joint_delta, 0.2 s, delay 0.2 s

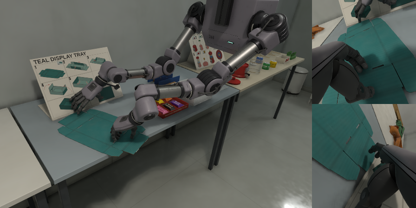R joints 35 -2 61 -10 -56 -26, 682 -288 783, 9 -39 -92, 93 35 -6, 96, tips 15 -38 106, 29 132 105, 5 133 105, -19 130 105, -45 125 82. L joints 43 -13 50 25 -73 -44, 633 24 780, -14 -14 -98, -61 79 -3, 41, tips 15 -19 124, 23 -76 125, 5 -76 125, -13 -73 122, -34 -74 110. Torso joints 408. Base. Camera 997 718 1378, -52 -70 -49, -82 57 6

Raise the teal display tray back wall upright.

R483483533514489455500t499499500i499500501r499504497l500500500 L480520572509446680504t500503500i500499500m500499500r500495500l499497500 B500500500
